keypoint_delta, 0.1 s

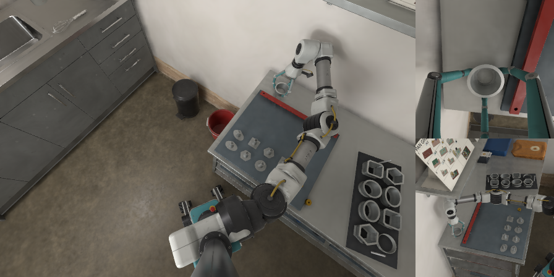R 437 890 652, 0 100 0, -86 0 -52, 64, tips 0 -37 198, 34 19 199, -34 19 199. Base. Camera 913, 0 93 36, 100 1 0

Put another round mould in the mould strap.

R500500500487500492513500508t500508498i487493497m513493497 B500500500
